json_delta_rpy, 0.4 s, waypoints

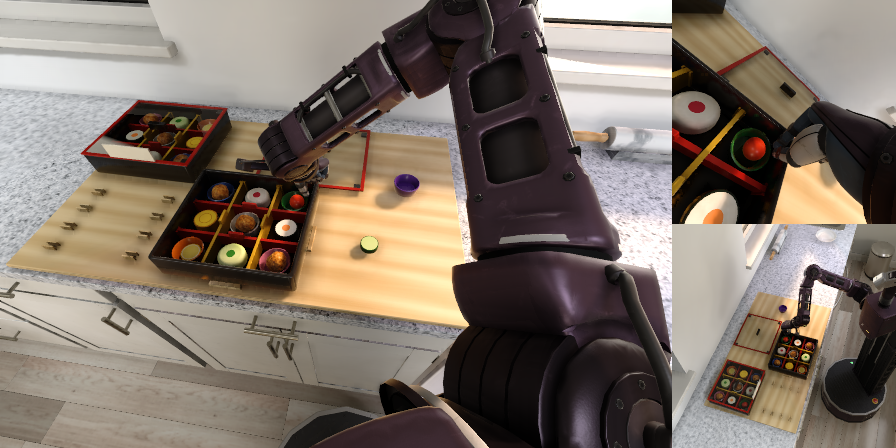R 520 -218 981, 0 0 -100, 73 -68 0, 0, tips 11 33 104, 16 41 105, 6 37 60, -8 34 53, -18 33 48. Base. Camera 115 -42 1420, 53 -32 -79, -52 -85 0

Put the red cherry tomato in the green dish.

{"arm": {"position": {"x": 0.0, "y": 0.0, "z": -16.0}, "rotation": {"roll": 0.1, "pitch": 0.1, "yaw": 0.4}, "thumb": {"thumb_x": 1.0, "thumb_y": 3.2, "thumb_z": -1.0}, "index": {"index_x": 0.0, "index_y": 2.0, "index_z": 0.0}, "middle": {"middle_x": 0.0, "middle_y": 0.0, "middle_z": 0.2}, "ring": {"ring_x": -0.1, "ring_y": -0.6, "ring_z": 0.6}, "little": {"little_x": -0.2, "little_y": 0.0, "little_z": -0.4}}, "base": {"forward": -0.4, "left": -0.4, "turn_left": 0.0}}
